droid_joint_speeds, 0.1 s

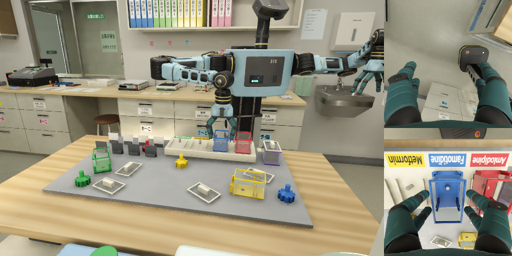R joints 85 80 -93 134 84 -84 -17, 347 -270 951, 1 1 -100, 33 95 1, 66, tips 19 -41 131, 19 41 131, -19 41 131, -19 -41 131. L joints 119 103 -91 125 -79 116 -65, 301 420 1110, 0 0 -100, 0 -100 0, 112, tips 19 66 131, 19 -66 131, -19 -66 131, -19 66 131. Torso joints 721. Base. Camera 1158 -514 1281, -93 14 -34, 15 99 0

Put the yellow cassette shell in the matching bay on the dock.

[0.12, 0.05, 0.13, 0.04, 0.18, -0.16, -0.03, 0.41, 0.000, 0.000, 0.000, 0.000, 0.000, 0.000, 0.000, 0.000, 0.000, 0.000, 0.000, 0.000, 0.00, 0.00, 0.00, 0.00, 0.00, 0.00, 0.00, 0.00, 0.000, 0.000, 0.000, 0.000, 0.000, 0.000, 0.000, 0.000, 0.000, 0.000, 0.000, 0.000, 0.000, 0.000, 0.000, 0.00]
